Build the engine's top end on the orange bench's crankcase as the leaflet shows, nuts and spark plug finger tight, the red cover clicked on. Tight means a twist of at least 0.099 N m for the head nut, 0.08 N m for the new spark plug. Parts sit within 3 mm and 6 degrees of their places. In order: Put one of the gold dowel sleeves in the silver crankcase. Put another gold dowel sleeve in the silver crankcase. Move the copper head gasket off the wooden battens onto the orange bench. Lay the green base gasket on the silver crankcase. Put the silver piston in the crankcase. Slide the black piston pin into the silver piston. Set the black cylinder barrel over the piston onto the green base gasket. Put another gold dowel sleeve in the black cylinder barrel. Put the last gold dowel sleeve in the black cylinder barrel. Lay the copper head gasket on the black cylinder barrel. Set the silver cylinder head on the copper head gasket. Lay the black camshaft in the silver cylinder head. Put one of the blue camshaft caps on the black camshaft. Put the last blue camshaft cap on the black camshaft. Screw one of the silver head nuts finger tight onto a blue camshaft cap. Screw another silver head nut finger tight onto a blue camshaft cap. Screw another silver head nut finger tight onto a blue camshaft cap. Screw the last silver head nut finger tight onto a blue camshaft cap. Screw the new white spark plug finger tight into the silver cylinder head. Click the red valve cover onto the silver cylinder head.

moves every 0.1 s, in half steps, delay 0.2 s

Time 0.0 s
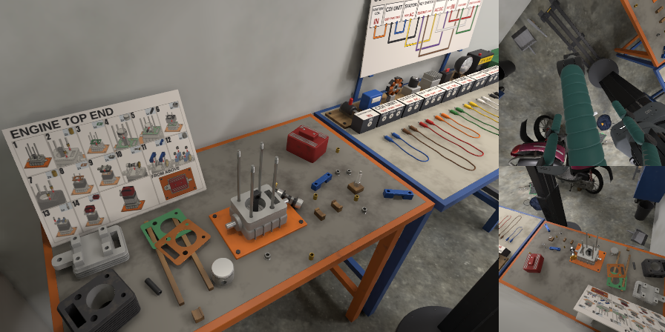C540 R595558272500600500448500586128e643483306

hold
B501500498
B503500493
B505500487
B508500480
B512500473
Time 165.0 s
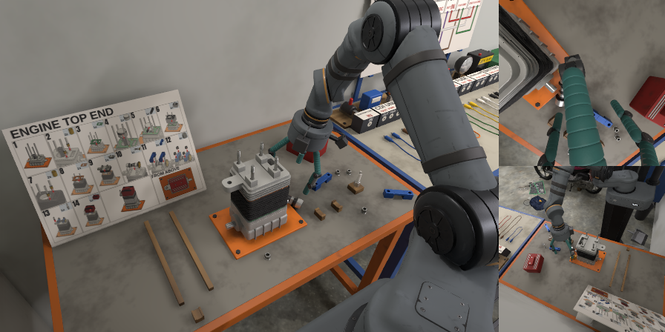C540 R534652421482598508446483582123e558538375

hold
R502504496500498500500
R503510493
R506520490501498498500
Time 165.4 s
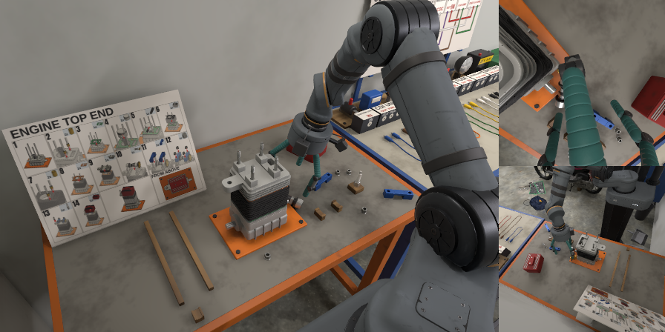C540 R534653421482598509446482582123e558538375

R506530490501498498500
R505538493
R502538496
R500530500
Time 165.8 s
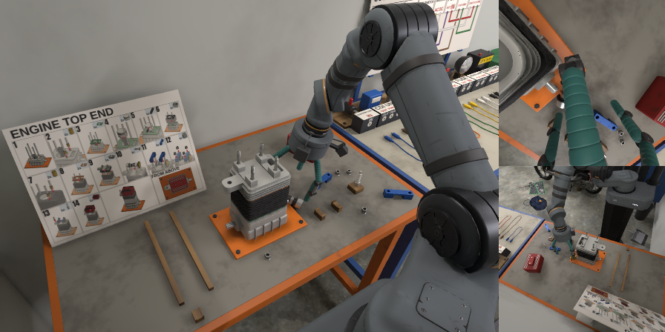C540 R535658419482598509444483581123e558540376

R500520500
R500510500
hold
hold
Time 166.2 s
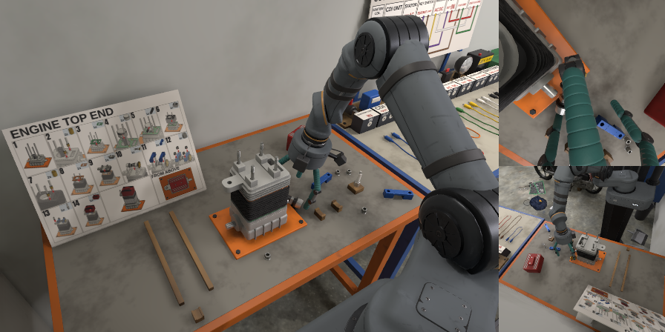C540 R535664419482598509444483581123e558545378

hold
R500500500500500500460
R500500500500500500460
R500500500500500500460
R500500500500500500460
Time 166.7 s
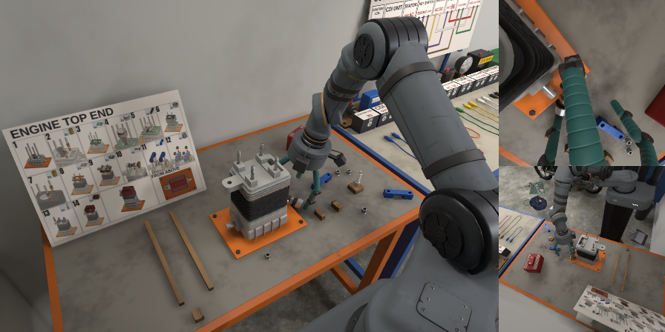C540 R535665419482598509444483581121e558545378

R501500498500500500460
R500500500500500500490
R500500500500500500490
R500500500500500500490
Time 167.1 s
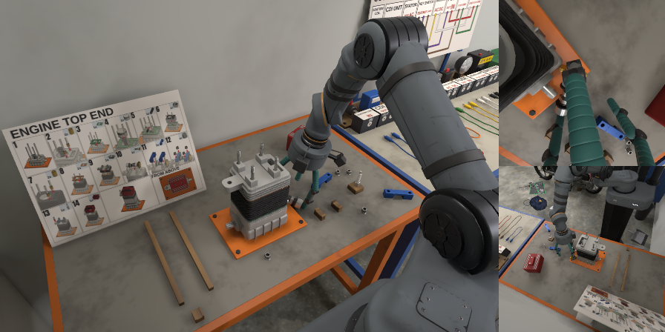C540 R535664419482598509444483581109e558545378

hold
hold
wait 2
R500492500
R502482501
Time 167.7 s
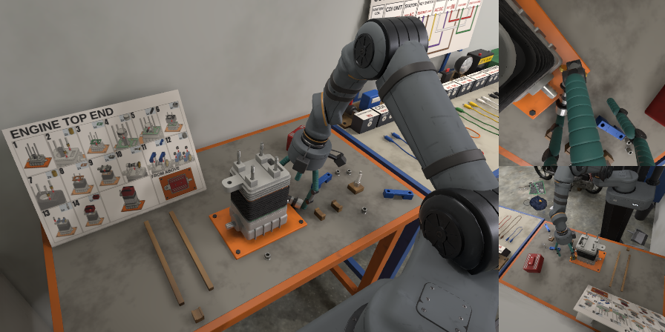C540 R535664419482598509444483581108e558545378

R505464504
R508446506
R508426506
R507414503
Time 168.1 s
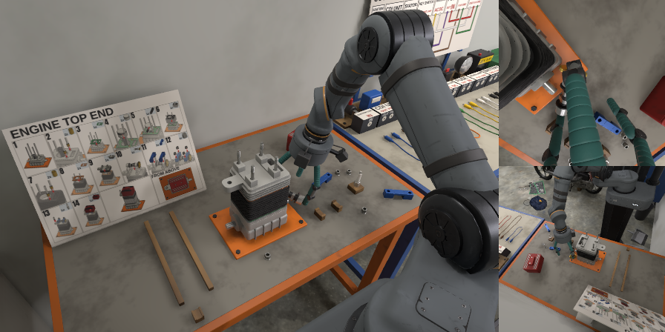C540 R536661419482598509444482581108e558542377

R506404502
R502396501
R500390500
R499392497498502499500
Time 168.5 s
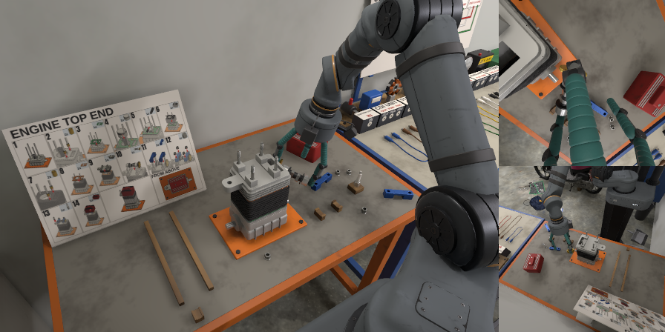C540 R538640420482598509444482581108e561531371

R493396491496516500500
R486404481491536501500
R475414466485560500500
R469426455483580499500
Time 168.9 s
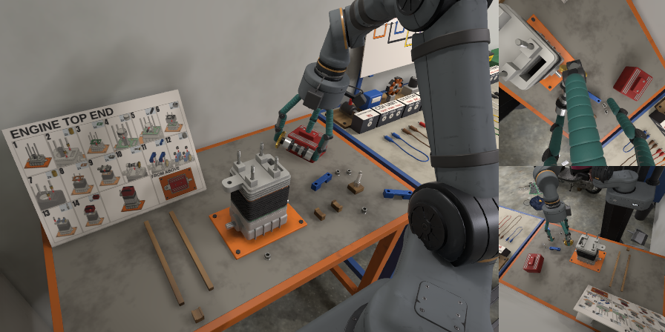C540 R537618418483598509452484586108e562521362

R463440448481592499500
R462452445481598499500
R462468445482598497500
R463480444484598496500
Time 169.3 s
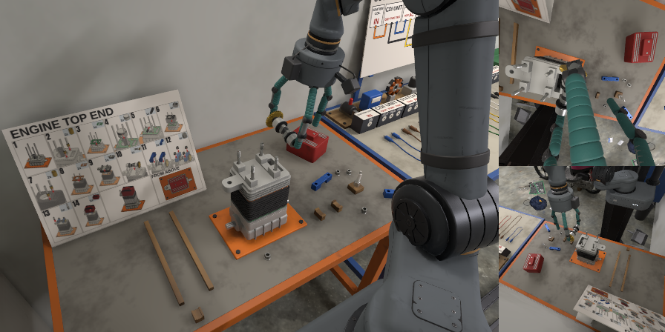C540 R530603409487599507510495599108e558513352

R461488443486598497500
R463492444489598495500e478494476
R464500446489598495500
R467510450491592496500
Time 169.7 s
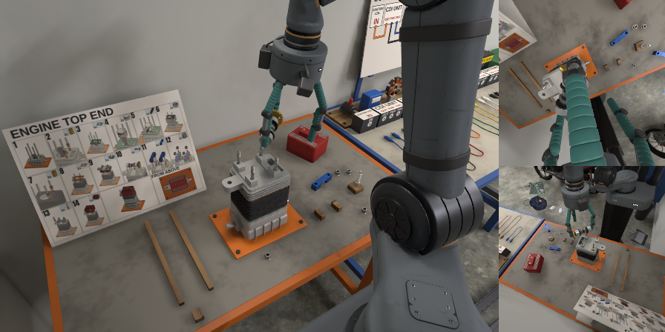C540 R522599397494600503575502566108e552509345

R473526461495574496500
R480542470497552497500
R490550483498528499500
R496552494499510502500
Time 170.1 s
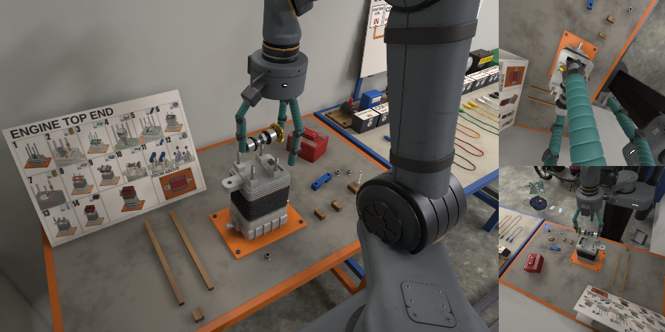C540 R515604387499600500599501511108e546509341

R501540498
R502524501
R500510500
hold
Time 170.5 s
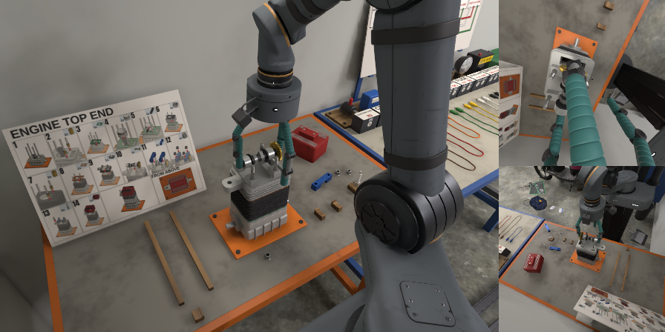C540 R514614386499600499600501502108e543510344

hold
hold
R500500500501502498500
R499504502
R498508504
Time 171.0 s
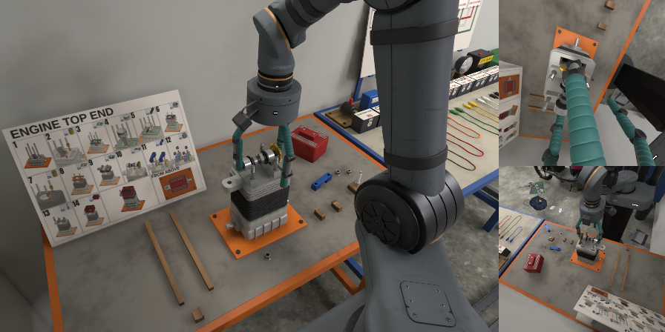C540 R514615386499600499600501503108e543510345

R501508503
R502508501
R500510500
R500510500
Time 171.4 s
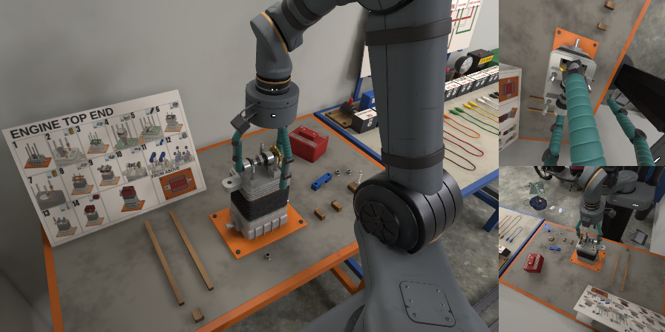C540 R514617387500600499600500502108e541511346

R500508500
R500508500
R500510500
R500508500
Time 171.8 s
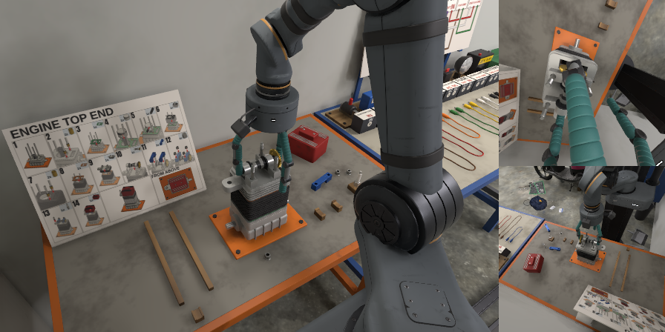C540 R514619387500600499600500502108e541511347

R500498500
hold
hold
hold
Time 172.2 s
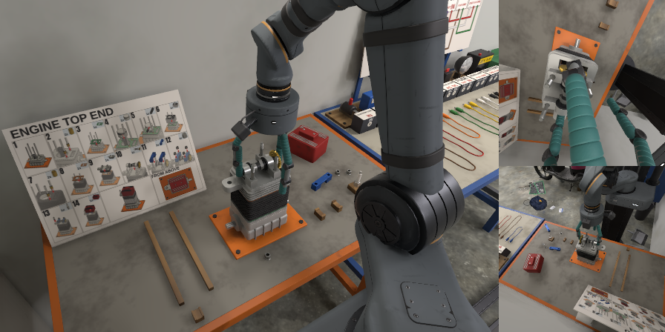C540 R514620387499600500600501502108e541511347

hold
hold
R500500500500500500514
R500500500500502500510
hold
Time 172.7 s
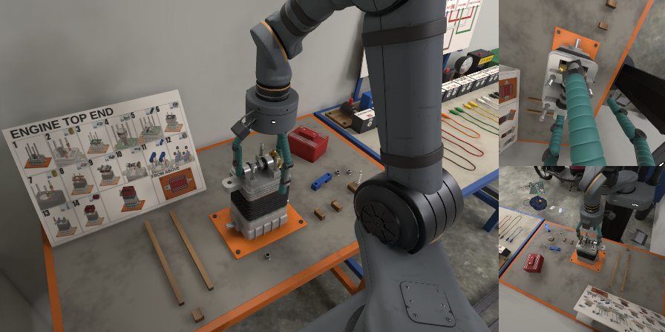C540 R514620387500600500600500502108e541511347

hold
hold
hold
R500496500
R500490500500498500500
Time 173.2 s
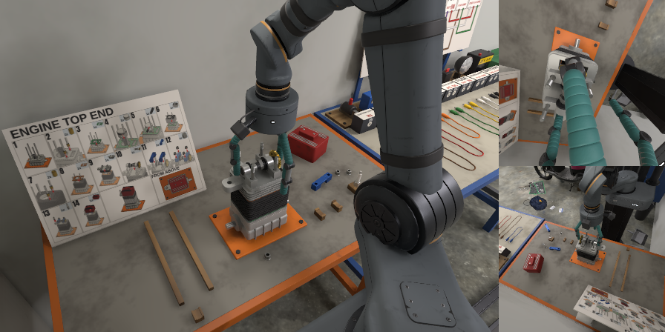C540 R514620387500600500600500501119e540511347

R500478500
R500464500
R500452500
R501450498
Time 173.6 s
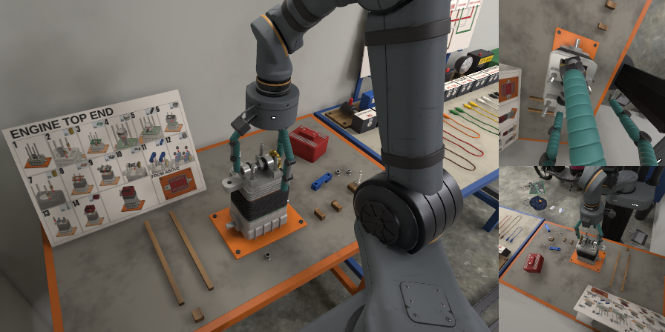C540 R514616387500600500600500502119e541511346

R500458500
R500472500
R500488500
hold
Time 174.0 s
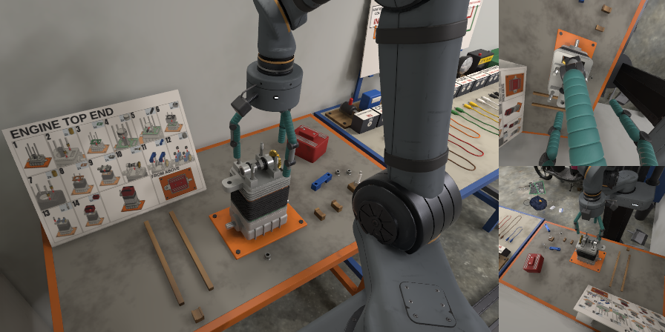C540 R514606387500600500600500502119e544509342

R500500500
hold
R501498503500498500490
R510494508
R523488518500498500500
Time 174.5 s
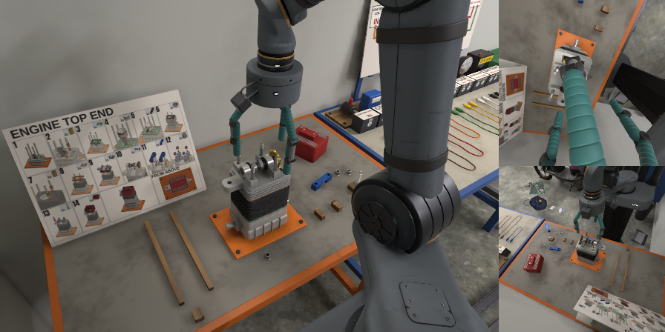C540 R514606387500600500600500502119e544509342

R544482535500496500500
R563482552500492500500
R574492563500490500500
R579506565500490500500
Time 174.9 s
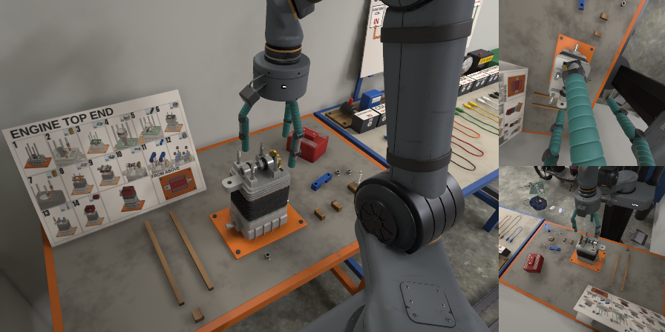C540 R519603391500600500600500504108e546509343

R574526561500492500500
R566544555503492499500
R556564547503494499500
R548578541502494501500
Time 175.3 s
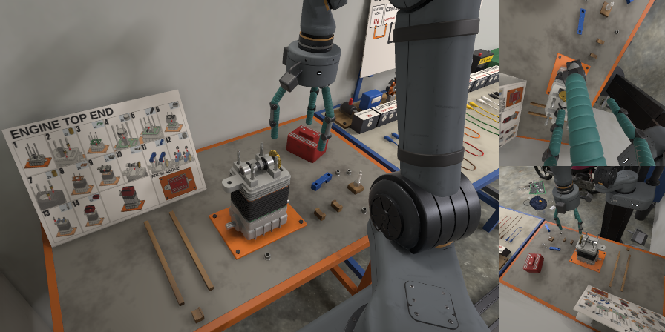C540 R536604404499600499599501511108e552512351

R545588538502494501500
R544592535503496499500
R540592534503496499500
R540590534502496501500
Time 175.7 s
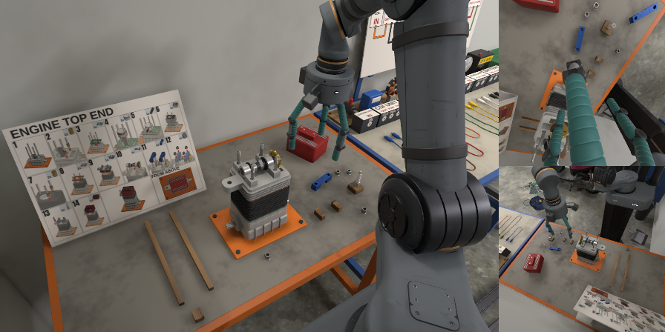C540 R547620413499600499599501516108e556518363

R542590535504494502500
R541590536504494500500
R540586534503496499500
R535580532502496501500
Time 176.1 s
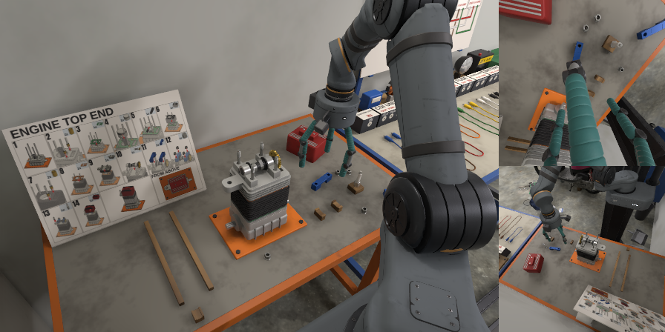C540 R556640420499600499598501520109e560529375

R527562524
R517540516503498499500
R508518508
hold
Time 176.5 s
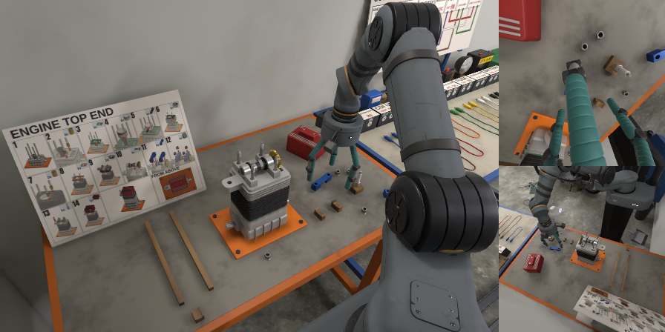C540 R564657426499600499597501523109e565542385

hold
R497500501502500501500
hold
R500500500
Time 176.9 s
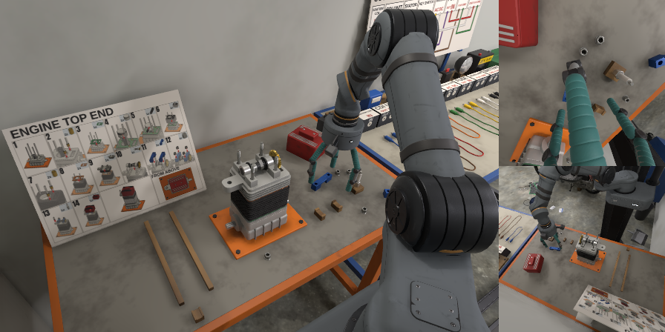C540 R565659427500600500597500524109e565544386

hold
R500506500
R500516500
R501526498
R501532498500502500500
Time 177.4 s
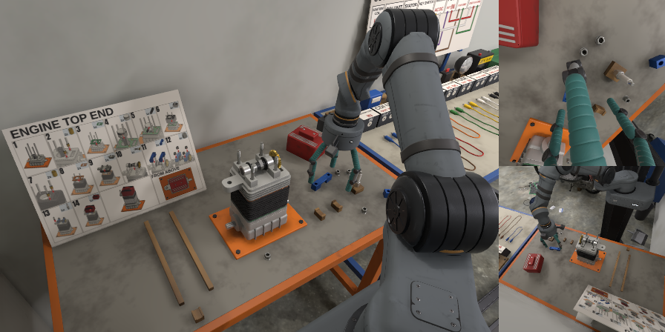C540 R565659427500600500597500524108e565544386

R501528498
R502520501
hold
R500502500
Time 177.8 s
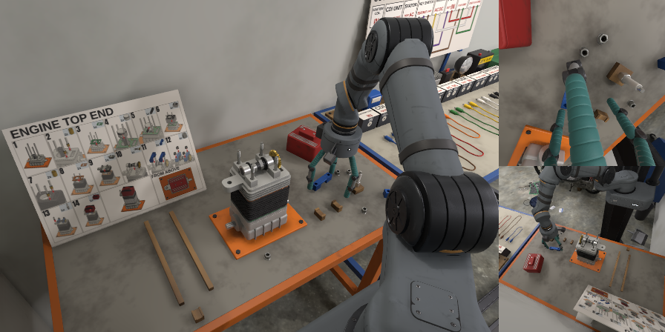C540 R565665427500600500597500523109e565548388

hold
hold
R500500500500500500460
R500500500500500500460
R500500500500500500460
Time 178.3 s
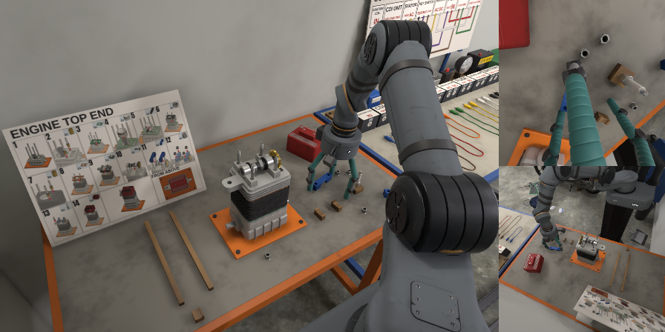C540 R566667427500600500597500523109e565549388

R500500500500500500460
R500500500500500500460
R500500500500500500490
R500500500500500500490
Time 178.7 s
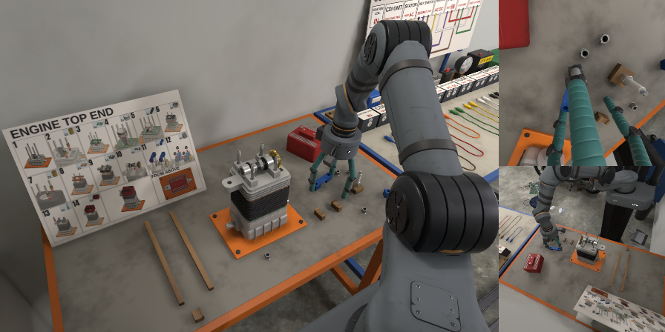C540 R566667427500600500597500523094e565549388

R500500500500500500490
hold
hold
hold
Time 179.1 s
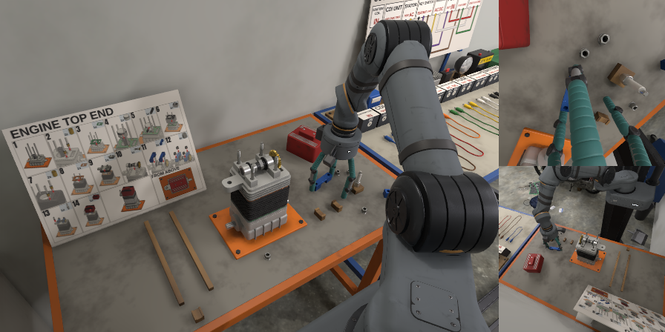C540 R566667427500600500597500523093e565549388

hold
R500492500
R498480499500498500500
R492460494500492500500
R482440486500484500500
R469422481500472500500e487446464
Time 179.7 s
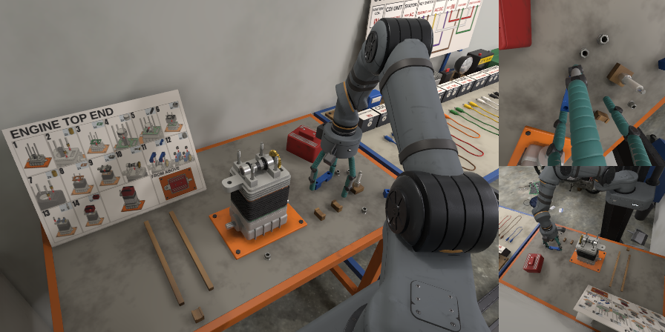C540 R565665427500600500597500523093e565547387

R459412474498464499500e482442454
R454408470498460499500
R452408469498458499500
R450406469497458501500
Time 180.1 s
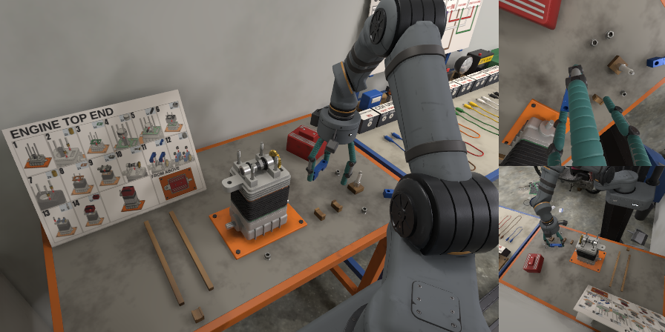C540 R560652424500600501592500538093e562535379

R452406469497458501500
R452406469498458499500
R452406469498458499500
R448408470498456499500
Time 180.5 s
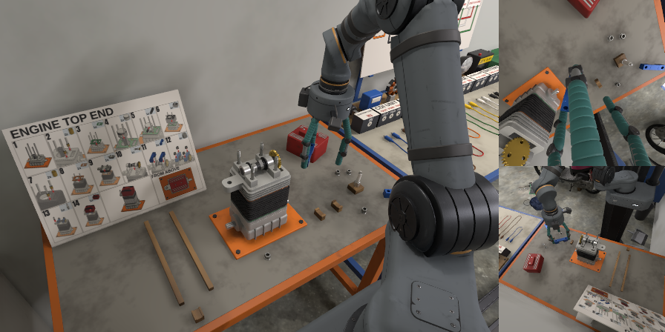C540 R549629417499600501574500568093e558523367

R446412467496454498500
R440428462496448498500
R432448459497440501500
R431478458497440501500
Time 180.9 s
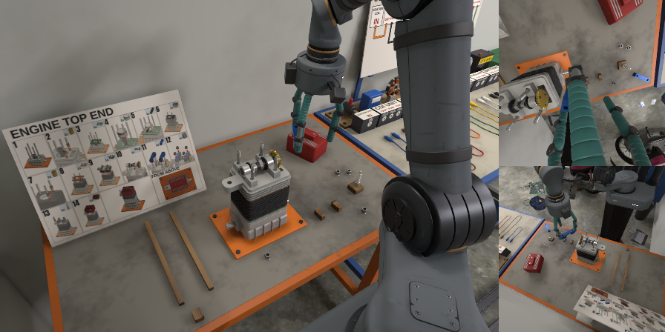C540 R538609410500600501548499588093e554515357

R438504462498446499500
R457518474500464500500
R477516486499482502500
R493508495499492502500
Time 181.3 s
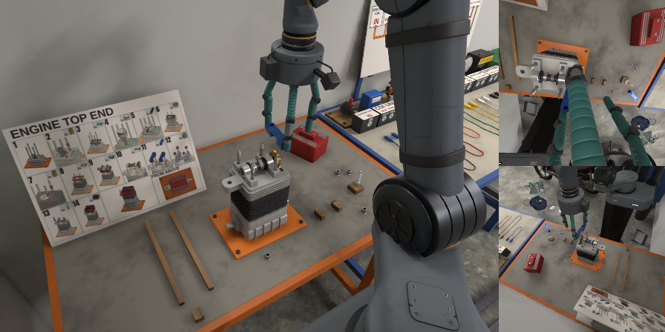C540 R524603402500600500507500600093e548513351

R498502499
hold
hold
R500500500
